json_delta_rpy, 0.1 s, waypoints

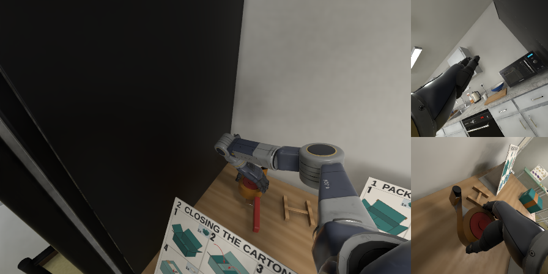R 522 -386 132, 6 -5 -100, -61 -79 1, 96, tips 16 -9 123, 21 108 122, 4 108 126, -12 104 122, -28 101 104. L 332 560 385, 61 61 -50, -35 -35 -87, 29, tips 55 -104 74, 27 -143 97, 5 -153 102, -18 -145 97, -40 -123 85. Base. Head -20 36. Camera 117 -31 737, 76 -28 -58, -34 -94 0

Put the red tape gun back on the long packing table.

{"right": {"position": {"x": 13.9, "y": 10.8, "z": -17.1}, "rotation": {"roll": 0.5, "pitch": 1.5, "yaw": -5.0}, "grip": 0.91, "thumb": {"thumb_x": -4.0, "thumb_y": 33.0, "thumb_z": 1.0}, "index": {"index_x": -1.9, "index_y": -25.3, "index_z": 4.4}, "middle": {"middle_x": 1.2, "middle_y": -22.9, "middle_z": 0.3}, "ring": {"ring_x": 1.8, "ring_y": -10.1, "ring_z": 1.7}, "little": {"little_x": 0.3, "little_y": 0.8, "little_z": -0.9}}, "left": {"position": {"x": -0.2, "y": -0.6, "z": 0.7}, "rotation": {"roll": 0.3, "pitch": 0.2, "yaw": -0.3}, "index": {"index_x": 0.0, "index_y": -0.3, "index_z": -0.3}, "ring": {"ring_x": -0.2, "ring_y": 0.2, "ring_z": -0.1}}, "base": {"forward": 0.9, "left": -0.1, "turn_left": 0.0}, "head": {"pan": 1.0, "tilt": -0.1}}
